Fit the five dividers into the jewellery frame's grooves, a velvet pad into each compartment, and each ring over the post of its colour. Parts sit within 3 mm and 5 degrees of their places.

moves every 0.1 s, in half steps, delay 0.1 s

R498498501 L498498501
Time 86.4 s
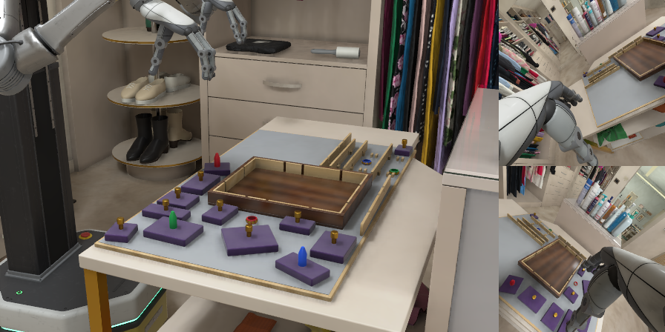C520 R469566567500600500596500474104t509490633i525612635m507613635r489613631e372565572 L482568689500600500404500527103t509510633i525388635m506387635r489387631e460556776

hold
Rr500489501
Rr499455493
Ri501500500r499437468
Rr500445443
Rr501474449
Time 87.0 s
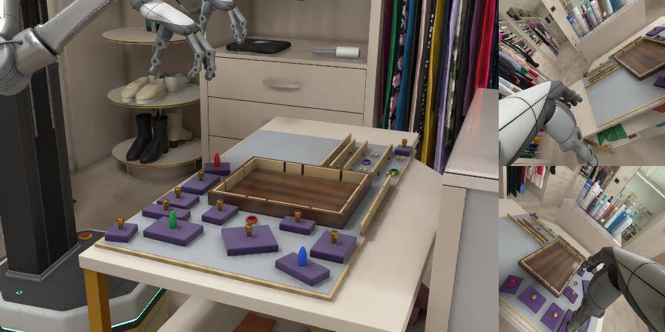C520 R469566567500600500596500474104t509490633i525612635m507613635r488569623e372564572 L482568688500600500404500527103t509510633i525388635m506387635r489387631e460556776

hold
hold
Rt500502501i500499500r500500497
R500496503t501506501i500496501m500496500
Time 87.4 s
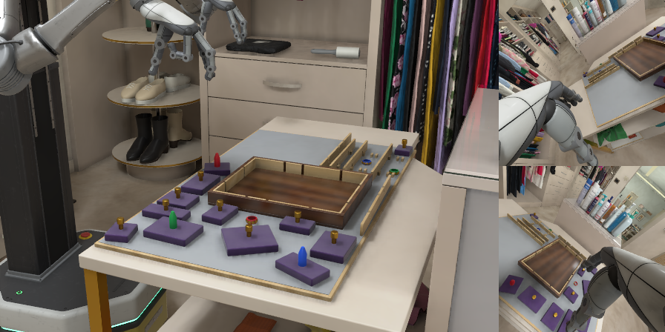C520 R469566567500600500596500474104t509490633i526612635m507613635r489543573e372564572 L482568688500600500404500527103t509510633i525388635m506387635r489387631e460556776

R498494501t501509501i500493501m500493500
Rt502510500i500490500m500490500
Rt501507500i500489500m500489500
Ri500491499m500489500
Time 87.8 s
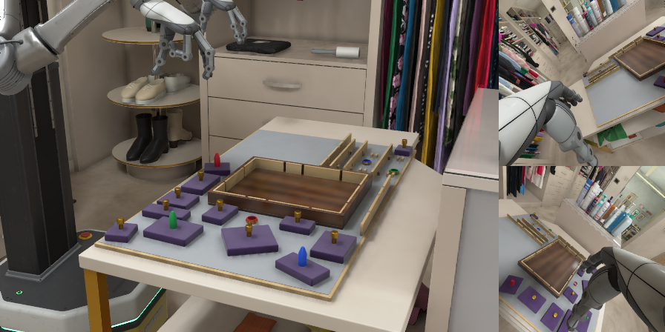C520 R469566566500600500596500474091t510498635i526604636m506606635r489543571e373564571 L482568688500600500404500527103t509510633i525388635m506387635r489387631e460556776

Rt500502499i500491500m500489500
Rt501506500i500490500m500489500
Rt501509500i500489500m500489500
R498496504t502510500i500489500m500489500
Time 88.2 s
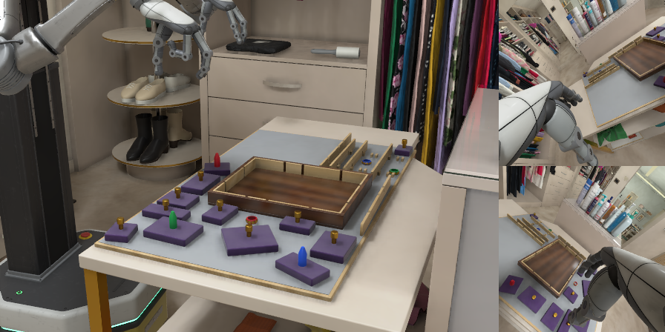C520 R469566566500600500596500474072t511504634i526592636m506592635r489543571e373564571 L482568688500600500404500527103t509510633i525388635m506387635r489387631e460556776

R496496505t502509500i500489500m500489500
Rt502510500i500489500m500489500
Rt502510500i500489500m500489500
Rt502510500i500489500m500489500
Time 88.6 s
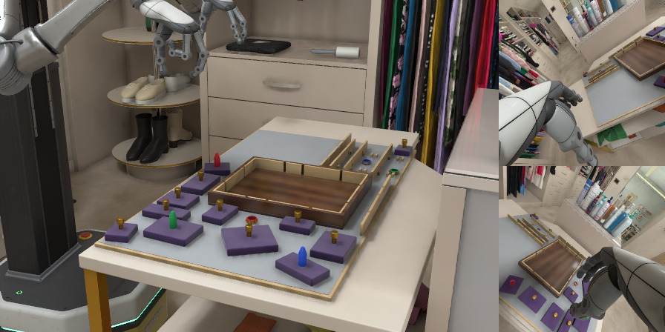C520 R469565567500600500596500474046t513516634i526578636m506578635r489543571e373564571 L482568688500600500404500527103t509510633i525388635m506387635r489387631e460556776

Rt502510500i500494500m500495500
Rt502511500i500494500m500495500 B502500501
Rt502511500m500497500 B508498506
Rt500506499i499494499m500495499 L500500503 B519497514
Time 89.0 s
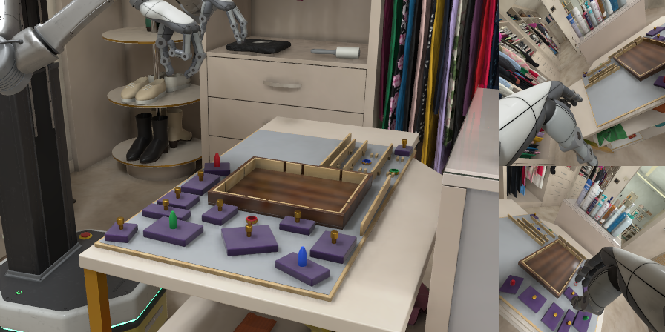C520 R469565567500600500596500474024t515528634i526568636m506569635r489543571e373564571 L482568689500600500404500526103t509510633i525388635m506387635r489387631e460556776

Rt500499500i500499500m500499500 B530495523
Rt500501500 B540494530
R506500501t500505499i500499499m500498499 B547492536
Rt502518495i499492497m500492497r500501498 B553492540
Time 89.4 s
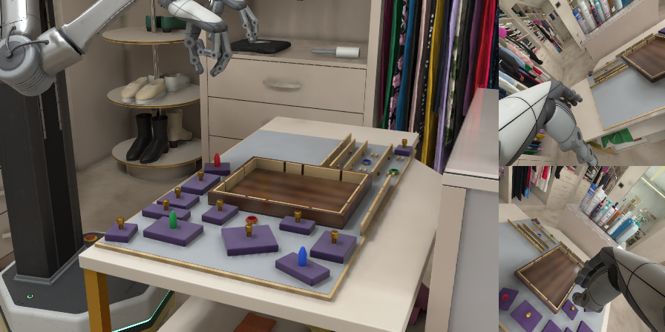C520 R487565569500600500598500479016t516532634i526564636m506565635r489543571e391564568 L492568691500600500402500521103t509510633i525388635m506387635r489387631e465555777

Rt500501500i500501500m501500500r500501500 B555491542
Rm500503501 B555492542
Rm500505502 B552492540
B548493536
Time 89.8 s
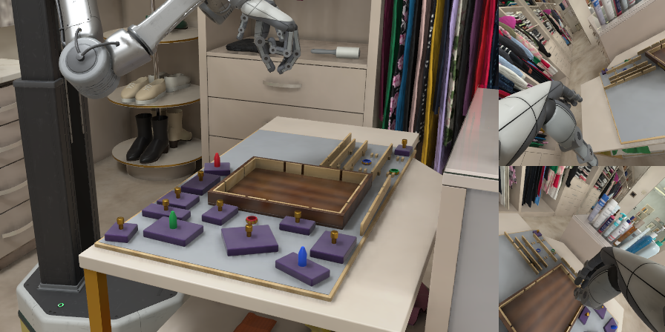C520 R523566576500600500600500491008t517539633i525563635m507564635r489544571e427564563 L513569698500600500400500509103t509510633i525388635m506387635r489387631e476556780

B540493530
B530495523
B519497515
B509499507
